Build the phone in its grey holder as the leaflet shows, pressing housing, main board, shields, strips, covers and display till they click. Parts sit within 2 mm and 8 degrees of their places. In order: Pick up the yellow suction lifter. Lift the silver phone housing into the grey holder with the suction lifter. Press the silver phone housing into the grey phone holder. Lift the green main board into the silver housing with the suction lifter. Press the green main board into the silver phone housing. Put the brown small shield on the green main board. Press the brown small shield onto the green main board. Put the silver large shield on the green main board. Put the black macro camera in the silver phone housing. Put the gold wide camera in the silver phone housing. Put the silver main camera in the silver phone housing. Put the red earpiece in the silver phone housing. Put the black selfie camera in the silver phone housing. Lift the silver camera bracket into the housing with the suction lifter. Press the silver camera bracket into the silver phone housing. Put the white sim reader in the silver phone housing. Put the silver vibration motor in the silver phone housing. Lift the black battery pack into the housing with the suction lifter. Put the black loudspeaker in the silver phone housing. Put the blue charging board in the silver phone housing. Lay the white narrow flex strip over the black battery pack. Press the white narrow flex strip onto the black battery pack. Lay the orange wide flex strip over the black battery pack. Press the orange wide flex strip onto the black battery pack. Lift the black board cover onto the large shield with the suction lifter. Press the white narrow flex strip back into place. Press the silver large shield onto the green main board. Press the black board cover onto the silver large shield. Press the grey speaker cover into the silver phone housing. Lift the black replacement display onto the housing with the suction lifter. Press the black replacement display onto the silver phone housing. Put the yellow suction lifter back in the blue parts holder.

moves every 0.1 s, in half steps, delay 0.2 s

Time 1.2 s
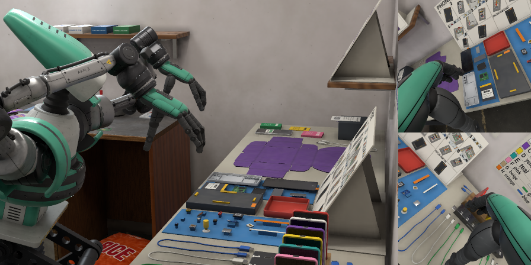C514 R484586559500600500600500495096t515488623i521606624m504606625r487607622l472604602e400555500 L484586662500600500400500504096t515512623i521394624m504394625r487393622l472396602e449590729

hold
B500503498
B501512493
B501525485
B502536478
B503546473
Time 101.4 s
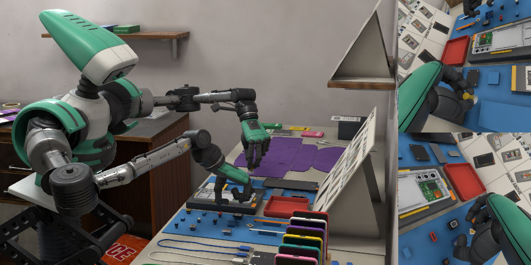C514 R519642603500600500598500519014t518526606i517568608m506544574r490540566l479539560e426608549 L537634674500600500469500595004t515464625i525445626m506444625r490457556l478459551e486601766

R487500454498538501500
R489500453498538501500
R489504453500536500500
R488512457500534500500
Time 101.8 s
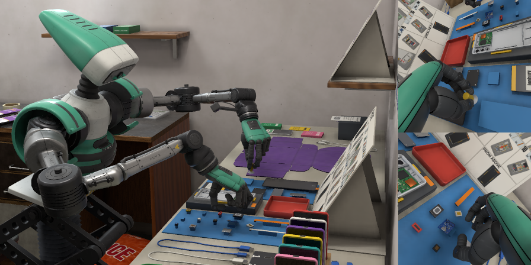C514 R517642594500600500600500494014t518526606i517568608m506544574r490540566l479539560e422607548 L537634674500600500469500595004t515464625i525445626m506444625r490457556l478459551e486601766

R491528473500522500500
R497540490
R500530500
Re499494498
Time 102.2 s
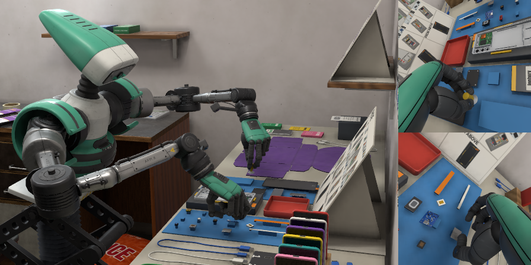C514 R515647585500600500596500471014t518527606i517568608m506544574r490540566l479539560e419609547 L537634674500600500469500595004t515464625i525445626m506444625r490457556l478459551e486601766

hold
hold
R496506499
R496512499
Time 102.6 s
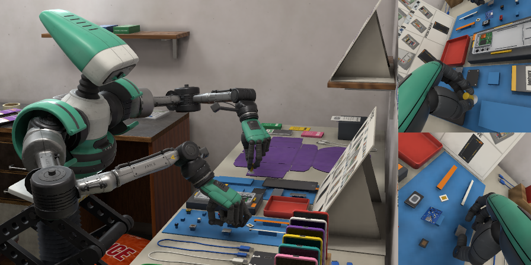C514 R515649585501600500596500471014t518527606i517568608m506544574r490540566l479539560e419608547 L537634674500600500469500595004t515464625i525445626m506444625r490457556l478459551e486601766

R496514501
R498510501
hold
R500502500
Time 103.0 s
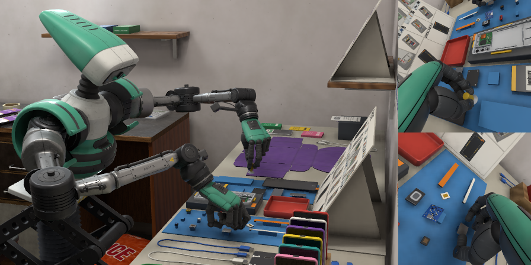C514 R514652585500600500596500471014t518527606i517568608m506544574r490540566l479539560e418609546 L537634674500600500469500595004t515464625i525445626m506444625r490457556l478459551e486601766

hold
hold
Rt500502500i500497500
Rt500504500i501495500
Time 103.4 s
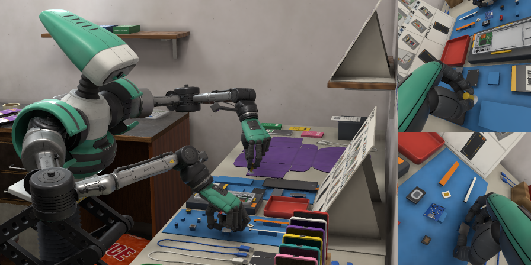C514 R514652585500600500596500471014t518527606i517567608m506544574r490540566l479539560e418609547 L537634674500600500469500595004t515464625i525445626m506444625r490457556l478459551e486601766

Rt500504500
Rt500503500i501495500
Rt500502500i500495500
Rt500499499i500498499
Rt500502498i500497497m500500497r500500497l500500498
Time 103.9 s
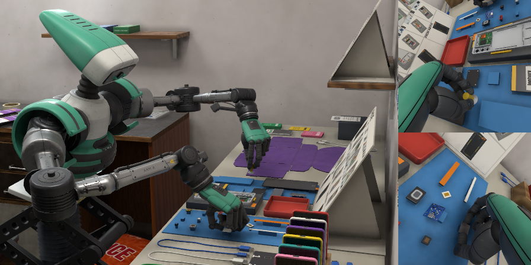C514 R514652585500600500596500471008t518530606i518563608m506544574r490540566l479539560e418609547 L537634674500600500469500595004t515464625i525445626m506444625r490457556l478459551e486601766

hold
Rt501504499i501496499m500500497r500500497l501500497
Rt500503499i501495499m500500497r500500497
Rm500500497r500500497l501501498
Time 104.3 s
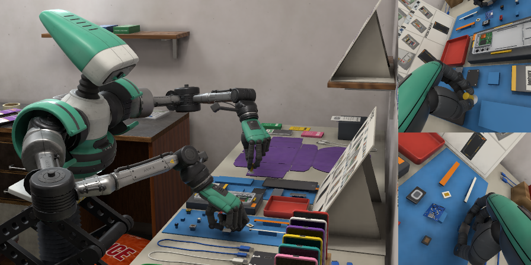C514 R514652585500600500596500471008t518530606i518563607m507544572r490540564l479539558e418609547 L537634674500600500469500595004t515464625i525445626m506444625r490457556l478459551e486601766

Rm500500497r500500497l500500498
hold
R498496501m500500497r500501497l500500498
R500482500
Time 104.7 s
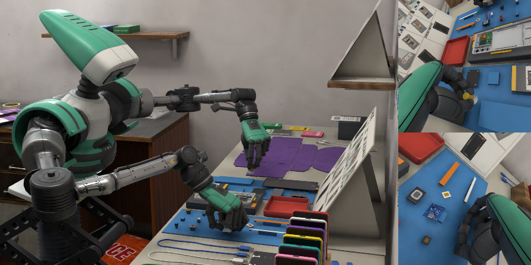C514 R514652585500600500596500471008t518530607i518563608m507544568r490540560l479540555e418609547 L537634674500600500469500595004t515464625i525445626m506444625r490457556l478459551e486601766

R500464500
R501452504m500501498r500501499l500501499
R503450516
R513466548499500498500
